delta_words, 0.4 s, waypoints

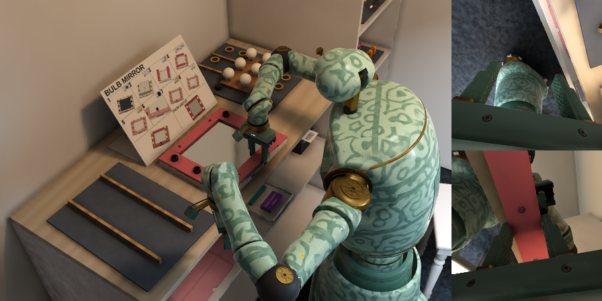R 48 1202 1268, 1 100 -1, -78 1 62, 39. L -62 1100 864, -1 100 1, -25 -1 97, 72. Base. Camera 2029, -4 68 73, 100 5 0

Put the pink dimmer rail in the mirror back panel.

R down 10 tipaway 0 close 10 L right 0
